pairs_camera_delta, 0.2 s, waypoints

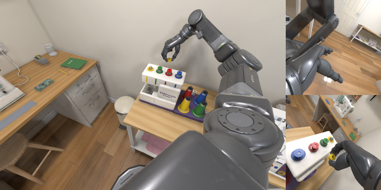R 160 -216 679, 0 64 76, -100 6 -6, 19, tips 15 31 124, 24 65 125, 6 64 125, -10 42 56, -22 41 51. L -227 832 443, 11 97 -21, -99 10 -6, 96, tips 15 12 123, 21 -106 124, 4 -106 125, -13 -107 122, -28 -104 102. Base. Head -37 49. Camera 1419, 1 -65 -76

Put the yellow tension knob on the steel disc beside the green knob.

R: position x=-50 y=+3 z=-21 rotation rx=-0.4 ry=-6.2 rz=-7.2 grip=-15 thumb thumb_x=+2 thumb_y=+24 thumb_z=-9 index index_x=-2 index_y=-14 index_z=-5 middle middle_x=+0 middle_y=-12 middle_z=-5 ring ring_x=+0 ring_y=+0 ring_z=+0 little little_x=+0 little_y=+0 little_z=+0 | base forward=+0 left=+0 turn_left=+0.0
